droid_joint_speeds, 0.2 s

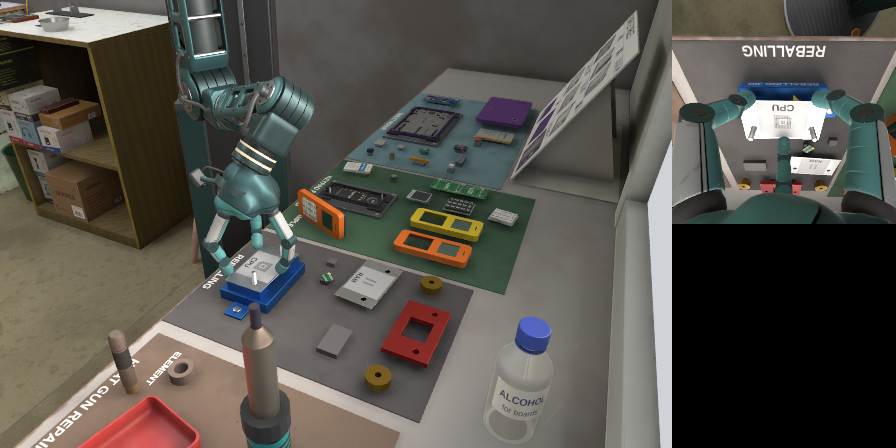R joints -38 -5 112 -42 -105 -98, 333 111 49, 1 1 -100, -58 82 0, 75, tips 0 -46 153, 39 23 152, -40 23 153. Torso joints 835. Base. Camera 982 251 518, -85 -2 -53, -2 100 0

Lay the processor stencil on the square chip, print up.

[0.00, 0.00, 0.00, 0.00, 0.00, 0.00, 0.40, 0.000, -0.006, 0.001, 0.008, 0.001, -0.001, -0.010, 0.008, -0.001, 0.000, 0.000, 0.000, 0.00]
